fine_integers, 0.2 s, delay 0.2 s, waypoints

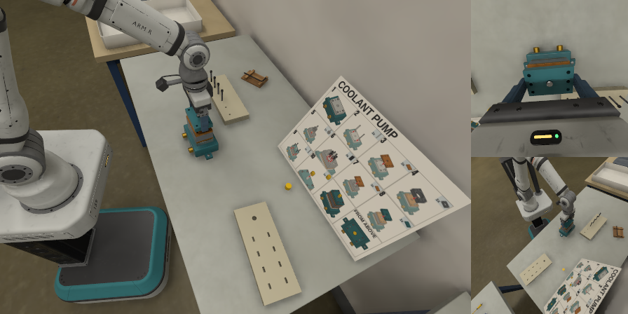R 485 176 126, 0 0 -100, -35 94 0, 92. Base. Camera 526 -362 693, 9 56 -83, 100 -8 5
48462,17630,12642,-5609,30856,61,9174,0,0,0

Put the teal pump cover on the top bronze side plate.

48462,17630,12042,-5582,30867,74,8177,-16,-2,5
